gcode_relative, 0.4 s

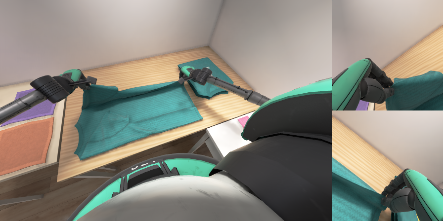R 564 -314 65, 32 1 -95, 95 0 32, 0, tips 15 38 125, 20 54 126, 4 52 127, -13 47 122, -28 49 110. L 566 195 175, 33 0 -94, -94 -1 -33, 0, tips 14 -36 125, 21 -50 125, 4 -49 126, -12 -48 121, -27 -49 109. Base. Head -20 56. Camera 86 -24 571, 49 -19 -85, -34 -94 2

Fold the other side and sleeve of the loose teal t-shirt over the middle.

T1 G91 G1 X-13.4 Y-0.7 Z-1.5 A0.1 B-4.3 C0.0 S0.0
T2 G91 G1 X-43.5 Y-0.3 Z-5.8 A0.1 B-4.8 C0.0 S0.0
